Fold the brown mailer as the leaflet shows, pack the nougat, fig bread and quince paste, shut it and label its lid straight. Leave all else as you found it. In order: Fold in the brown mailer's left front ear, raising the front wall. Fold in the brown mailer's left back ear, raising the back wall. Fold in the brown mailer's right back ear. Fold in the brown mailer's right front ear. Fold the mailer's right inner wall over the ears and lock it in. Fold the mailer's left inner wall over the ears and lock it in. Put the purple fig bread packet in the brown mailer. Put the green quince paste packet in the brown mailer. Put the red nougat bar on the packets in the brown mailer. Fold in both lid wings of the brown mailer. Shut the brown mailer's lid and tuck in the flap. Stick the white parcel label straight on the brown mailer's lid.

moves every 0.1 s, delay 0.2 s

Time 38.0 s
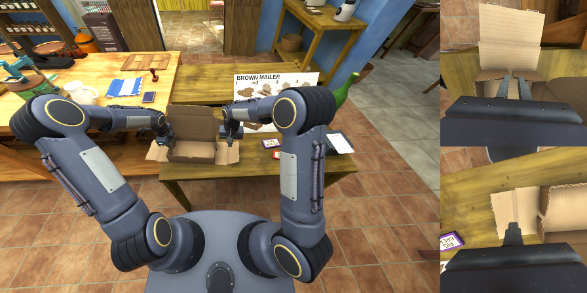C555 R510657362500600500400500505000e539551307 L431664368500599514506486599019e412555303 E502554

R472503501500500500540
R479511501500500501540
R488516500500500501534
R494518500
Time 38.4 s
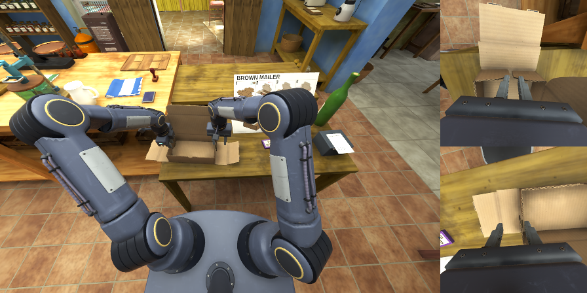C555 R497654363501600500400501505054e532553307 L431664367500599514506486599019e412555303 E502554

R498517500
R499517499501500500490
R499516499501500499500
R499515499500500498476
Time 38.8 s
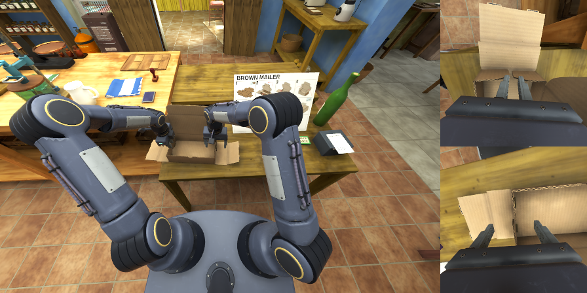C555 R493662363500600500400500505088e529557310 L431664367500599514506486599019e412555303 E502554

R499513500500500498500
R499512500500500498489
R500510500500500498500
R500508499500500497488
